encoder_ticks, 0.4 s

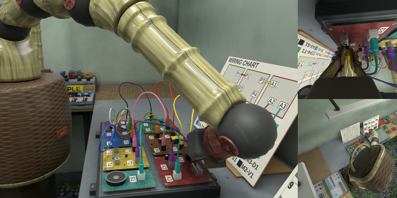R joints 25 73 13 40 34 101 35, 667 -127 869, -34 76 -55, -92 -40 3, 11. Torso joints 260. Base. Camera 711 -701 1160, -25 93 -26, 96 26 1
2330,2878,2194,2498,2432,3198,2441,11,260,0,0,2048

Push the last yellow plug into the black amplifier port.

2330,2873,2196,2502,2429,3193,2441,22,260,0,0,2048
